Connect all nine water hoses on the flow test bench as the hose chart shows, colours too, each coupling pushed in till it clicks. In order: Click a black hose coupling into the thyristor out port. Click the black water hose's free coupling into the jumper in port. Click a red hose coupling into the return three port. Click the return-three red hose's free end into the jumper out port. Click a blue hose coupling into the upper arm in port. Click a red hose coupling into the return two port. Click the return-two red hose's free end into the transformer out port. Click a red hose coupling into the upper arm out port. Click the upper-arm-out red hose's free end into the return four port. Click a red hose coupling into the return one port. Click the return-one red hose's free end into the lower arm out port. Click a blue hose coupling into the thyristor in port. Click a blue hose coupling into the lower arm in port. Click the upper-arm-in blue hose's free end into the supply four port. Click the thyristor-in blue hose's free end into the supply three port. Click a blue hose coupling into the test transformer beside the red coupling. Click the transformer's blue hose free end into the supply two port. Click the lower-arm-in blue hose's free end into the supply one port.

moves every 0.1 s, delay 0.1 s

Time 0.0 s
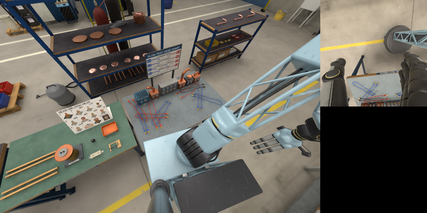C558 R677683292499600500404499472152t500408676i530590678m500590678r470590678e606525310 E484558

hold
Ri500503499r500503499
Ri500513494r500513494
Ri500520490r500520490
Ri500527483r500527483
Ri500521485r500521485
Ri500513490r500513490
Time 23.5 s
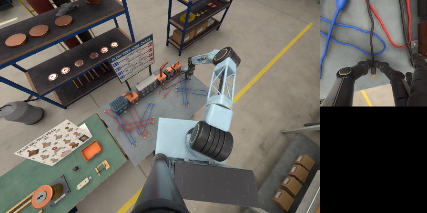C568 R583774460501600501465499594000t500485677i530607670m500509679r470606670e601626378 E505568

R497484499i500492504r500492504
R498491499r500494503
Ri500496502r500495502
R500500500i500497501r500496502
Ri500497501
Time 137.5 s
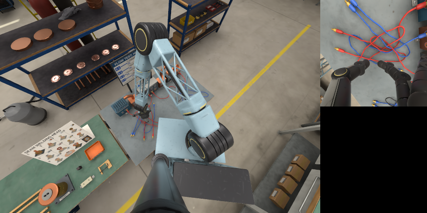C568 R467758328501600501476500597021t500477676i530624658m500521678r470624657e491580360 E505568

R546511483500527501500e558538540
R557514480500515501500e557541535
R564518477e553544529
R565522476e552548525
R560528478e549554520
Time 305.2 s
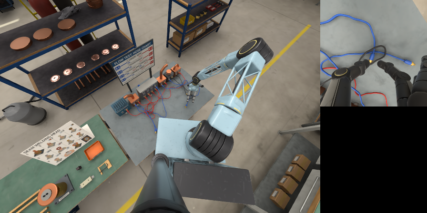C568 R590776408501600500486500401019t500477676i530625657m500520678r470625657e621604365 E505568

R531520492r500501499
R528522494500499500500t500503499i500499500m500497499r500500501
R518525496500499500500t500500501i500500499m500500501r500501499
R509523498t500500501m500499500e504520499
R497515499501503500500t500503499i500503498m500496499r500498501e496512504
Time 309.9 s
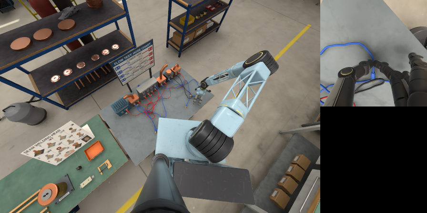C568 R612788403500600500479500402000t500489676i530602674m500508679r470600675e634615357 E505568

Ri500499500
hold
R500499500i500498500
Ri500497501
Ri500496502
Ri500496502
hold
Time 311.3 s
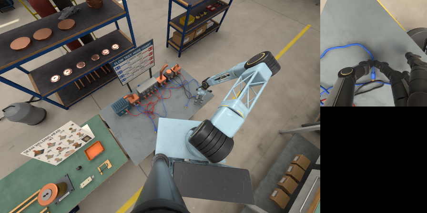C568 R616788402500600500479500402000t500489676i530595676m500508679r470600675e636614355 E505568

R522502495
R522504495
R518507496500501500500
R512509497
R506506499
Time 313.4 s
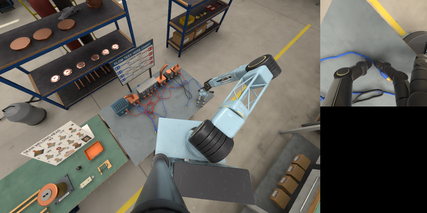C568 R621791401501600501480501402000t500485674i530616664m500509674r470620661e639617353 E505568

Rt500503500i500497502m500498500r500492506
Rt500501501i500499501m500501501r500492505
Rt500500501m500502502r500492505
Rt500499501m500503502r500492505
Ri500503497r500497502
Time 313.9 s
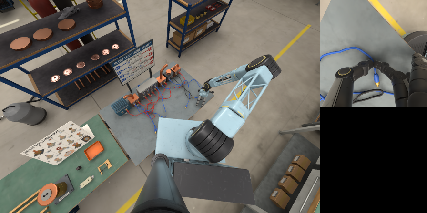C568 R621791401501600500480501402000t500488674i530609669m500508675r470606670e639617353 E505568

Rt500498501i500506495m500503501r500503498
Ri500505496r500507495
Ri500502498r500509494
Rt500498502i500502499m500503502r500508495
Ri500503498r500507496
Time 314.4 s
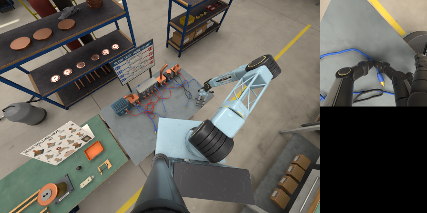C568 R621791401501600500480500402000t500488674i530614666m500510676r470610668e639617353 E505568

Rt500497502i500504497r500505496
Rt500498501i500503497r500503497
Ri500503497r500503497
R500503499t500496501i500503498m500504501
R500501499t500492502i500504497m500507502r500504497
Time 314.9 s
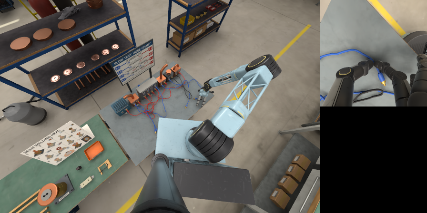C568 R621791401501600500480501402000t500488674i530619662m500510677r470619662e639617353 E505568

R500500499t500489502i500505496m500511502r500505496
R500499500t500489502m500510501r500505496
R499498500t500491501m500509501
R499497500t500493500m500506500
R500496500500495500500t500495500m500501500
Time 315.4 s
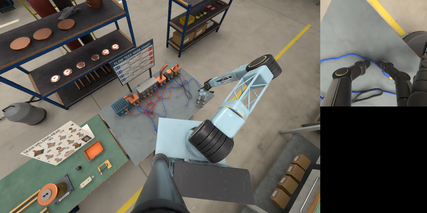C568 R621790400500600500480500402021t500477676i530624658m500521678r470625657e639617353 E505568

R500495499500489500500t500499500
R500495499499485501500t500502500m500496499r500499501
R500494500499484501500t500509498i500497503m500489496r500495504e510503491
R501495500500484500500t500501500i500500499m500500501r500499500e509500491
R500495500500484500500i500501499m500503501r500501499e506500494
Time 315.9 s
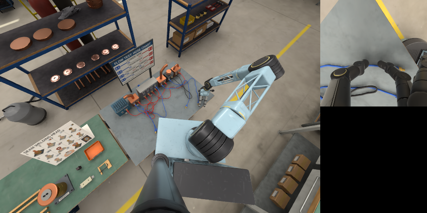C568 R621788400500600499502499400016t500478675i530623658m500517676r470622659e642617350 E505568

R500497500500489500500e503500497
R500497501
hold
hold
R499490497500501500500
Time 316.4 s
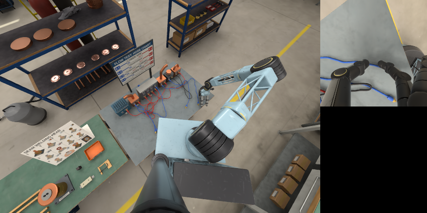C568 R621786400500600499515499401022t500476676i530625657m500522678r470625657e643616349 E505568

R498481495500504500500t500502499i500499501m500497499
R498481494500515500500t500506498i500496504m500491497r500496504
R498490494500526501500t500501500i500499500m500498500r500500501
R498496495499533501500t500505499i500498502m500493498r500496503
R498498496499536500500t500498501i500502498m500505502r500501499e491491507
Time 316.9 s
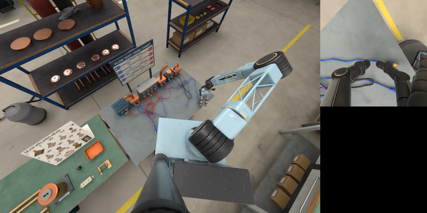C568 R621780398499600500489500401015t500479675i530622659m500517677r470623658e641608350 E505568

R497498496499536500500i500502498r500504497e489492509
R498498495500536500500r500505496e488490509
R498497496500536500500i500504496r500503497e486488510
R498498495500537500500i500505496e485490511
R498498496499537500500
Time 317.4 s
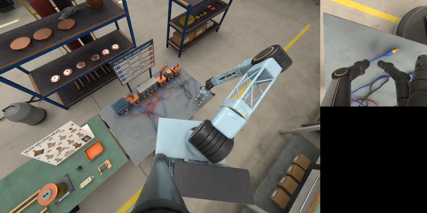C568 R619779396499600500436499423020t500477675i530621661m500521678r470624658e636603354 E505568

R498499496499536500500i500503497
R498499496500536500500
R499499495500536500500
R498498495499536500500
R499499495499536500500
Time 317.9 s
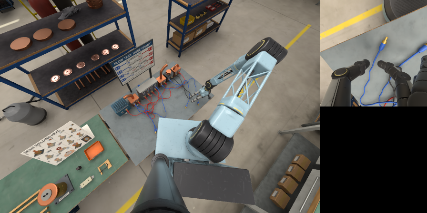C568 R619778393499600500401499486020t500477675i530625657m500521678r470625657e626598361 E505568

R499499496500536500500
R498499496500536500500
R498499495499536500500
R498499495499536500500
R499500496500536500500
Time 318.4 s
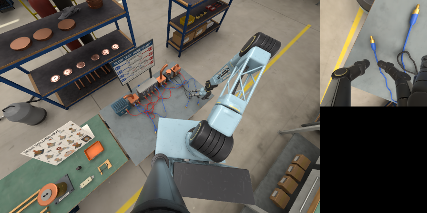C568 R618778391499600500410499543020t500477675i530625656m500521678r470625657e619596365 E505568

R499500496500536499500
R498499495499536500500
R498499495499536500500
R500500494500536500500
R499500495500536500500
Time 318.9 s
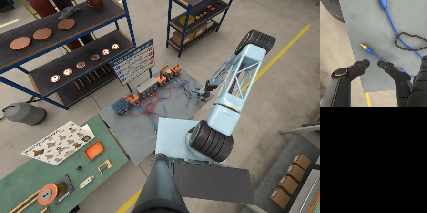C568 R617777389499600500455500590020t500477675i530625656m500521678r470625657e613594368 E505568

R498499495500536500500
R498500495500536500500
R499500495500536500500
R499500495500536500500
R499500495500536500500
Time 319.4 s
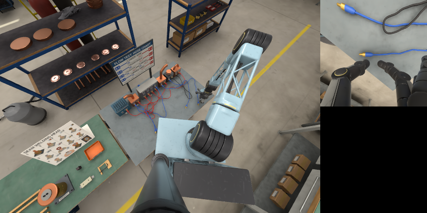C568 R617777386500600500526500597020t500477675i530625656m500521678r470625657e609594370 E505568

R498500494500536500500
R498500495500536500500
R499500495500536500500
R499501494500536500500
R499501494500536500500
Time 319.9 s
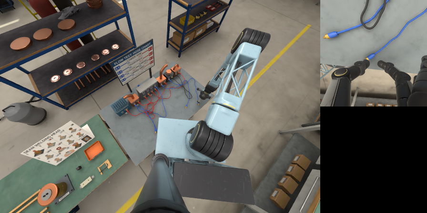C568 R616777384500600500575500566020t500477675i530625656m500521678r470625657e608593370 E505568

R499501494500536501500
R499501494500536501500
R498501493500534500500
R497503493500530500500
R497510492500519500500
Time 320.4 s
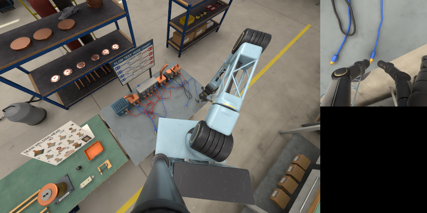C568 R615778381500600500600500507020t500477675i530625656m500521678r470625657e609594370 E505568

R498516491500508500500
R498513494
R499505498500500500500
hold
hold
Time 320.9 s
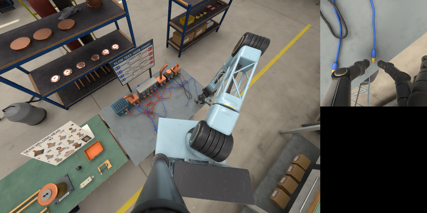C568 R614783378500600500599500489020t500477675i530625656m500521678r470625657e612598370 E505568

R502502511t500501500m500498500
R503504521t500500501m500499500
R503509527t500505499i500497503m500491497r500497502
R503513525t500501500i500500501m500499500r500501500
R502516517t500502499m500498499r500501499
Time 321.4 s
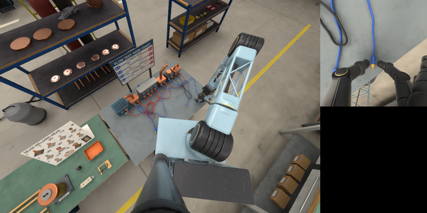C568 R615785384500600500599500489017t500478676i530625657m500518677r470624658e607601372 E505568

R501516508t500509497i500498502m500489496r500497503
R501511502t500500501i500500499m500501501r500501500
Rt500502500i500500499m500497500r500500501
Rt500496502i500503497m500506503r500502498
Rt500496502
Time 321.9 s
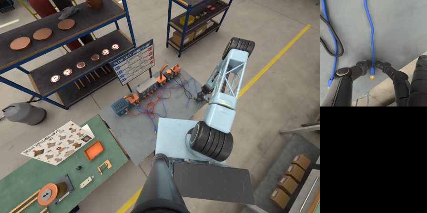C568 R616791389499600500599501489007t500483674i530620661m500513677r470624657e604607375 E505568

Rt500498502i500505496m500501501
R499500500t500502501m500497501
Rt500503501
Rt500504500m500495500
R500502500t500504500m500495500
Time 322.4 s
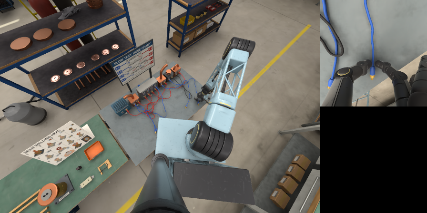C568 R616790389500600500599500489005t500484675i530624657m500513678r470621661e604607375 E505568

Rt500504500m500495500
Rt500505500m500494500
Rm500494500
Rt500502499m500497498
Rt500510496i500498502m500485493r500502498
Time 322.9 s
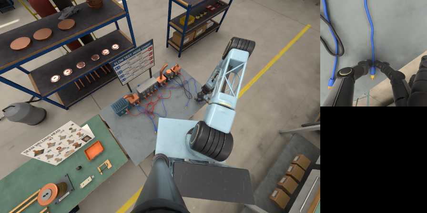C568 R616790389500600500599500489001t500486677i530625657m500510679r470621661e604607375 E505568

Rt500518492i500494505m500473486r500499501
Rt500523489i500492506m500465481r500495504
R501501500i500492506r500493505
R501495501i500492506r500493505
R501488502i500492505r500492505
